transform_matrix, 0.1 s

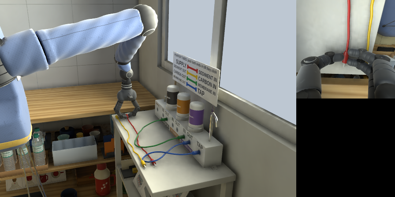R 708 171 5, 0 0 -100, -98 19 1, 8, tips 0 -16 158, 15 15 159, -15 15 160. Base. Camera 111 -1188 641, 45 83 -33, 88 -48 0
matrix: -0.194 -0.981 -0.005 0.708 -0.981 0.194 0.002 0.171 -0.001 0.005 -1.000 0.005; gripper: 0.008; thumb: 0.000 -0.016 0.158; index: 0.015 0.015 0.159; middle: -0.015 0.015 0.160
base: 0.000 0.000 0.000

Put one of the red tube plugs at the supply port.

gripper: 0.000; thumb: 0.000 -0.006 0.152; index: 0.015 0.006 0.155; middle: -0.015 0.006 0.155
